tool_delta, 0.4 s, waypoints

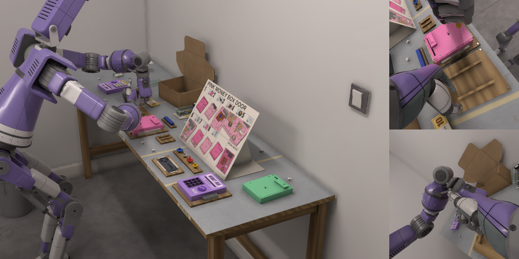R -362 954 2376, -77 0 64, 64 -6 76, 0, tips 66 95 80, 23 44 58, 5 42 51, -12 42 48. L -282 1054 2502, -30 82 49, -43 -57 70, 18, tips 15 -24 124, 15 -70 125, 7 -43 74, -10 -40 66. Base. Camera 1122, 0 44 90, 100 0 0

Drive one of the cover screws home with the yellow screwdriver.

R499467488560502500500t499501500i501504498m500504501r499502498 L500500500500500500501t500500500i500501500m500500500r500500499 B500500500
